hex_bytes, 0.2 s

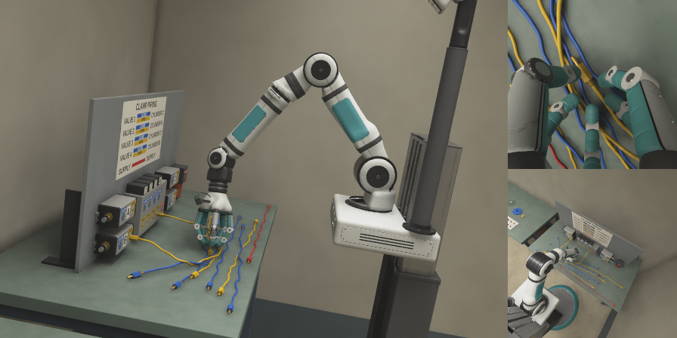R -52 532 1541, 3 96 -29, -8 29 95, 40, tips 0 -35 147, 23 -8 147, 14 19 147, -14 20 146, -23 -7 147. Base. Camera 565, 3 19 98, 99 -15 0

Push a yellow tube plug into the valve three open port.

7FF8278548167F87FEBF6800800800800800800800800800800800800800800800800800800
